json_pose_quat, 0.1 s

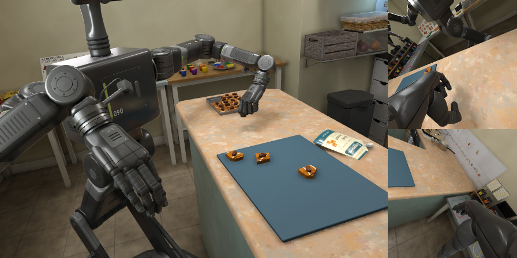R 400 -267 1133, 0 0 -100, 100 0 0, 96, tips 15 -12 123, 21 106 124, 4 106 125, -13 107 122, -28 104 102. L 229 486 963, 0 0 -100, 20 98 0, 18, tips 17 -23 106, 17 -70 108, 7 -44 74, -10 -41 66, -22 -39 60. Base. Camera 781 -538 1458, -58 69 -42, 79 60 -10
{"right": {"position": [0.400, -0.267, 1.133], "rotation": [0.000, 0.707, 0.707, 0.000], "gripper": 0.096, "thumb": [0.015, -0.012, 0.123], "index": [0.021, 0.106, 0.124], "middle": [0.004, 0.106, 0.125], "ring": [-0.013, 0.107, 0.122], "little": [-0.028, 0.104, 0.102]}, "left": {"position": [0.229, 0.486, 0.963], "rotation": [0.001, -0.101, -0.995, 0.001], "gripper": 0.018, "thumb": [0.017, -0.023, 0.106], "index": [0.017, -0.070, 0.108], "middle": [0.007, -0.044, 0.074], "ring": [-0.010, -0.041, 0.066], "little": [-0.022, -0.039, 0.060]}, "base": [0.000, 0.000, 0.000]}

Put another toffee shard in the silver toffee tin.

{"left": {"position": [0.254, 0.429, 0.963], "rotation": [0.001, -0.230, -0.973, 0.001], "gripper": 0.019, "thumb": [0.017, -0.024, 0.107], "little": [-0.021, -0.039, 0.060]}}
